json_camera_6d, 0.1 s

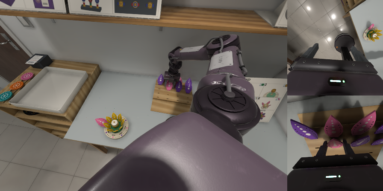R 206 -83 889, 0 59 81, 98 17 -12, 50. L -462 180 231, 0 59 80, 71 -57 42, 110. Base. Head -45 54. Camera 716, 0 -59 -81
{"right": {"position": [0.206, -0.083, 0.889], "rotation": [0.203, -0.790, 0.578, 0.979, 0.165, -0.119], "gripper": 0.050}, "left": {"position": [-0.462, 0.180, 0.231], "rotation": [-0.708, -0.569, 0.419, 0.707, -0.569, 0.420], "gripper": 0.110}, "base": [0.000, 0.000, 0.000], "head": [-0.786, 0.934]}

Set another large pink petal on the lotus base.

{"right": {"position": [0.206, -0.087, 0.884], "rotation": [0.202, -0.789, 0.580, 0.979, 0.164, -0.118], "gripper": 0.041}, "left": {"position": [-0.462, 0.180, 0.231], "rotation": [-0.708, -0.569, 0.419, 0.707, -0.570, 0.419], "gripper": 0.110}, "base": [0.000, 0.000, 0.000], "head": [-0.785, 0.934]}
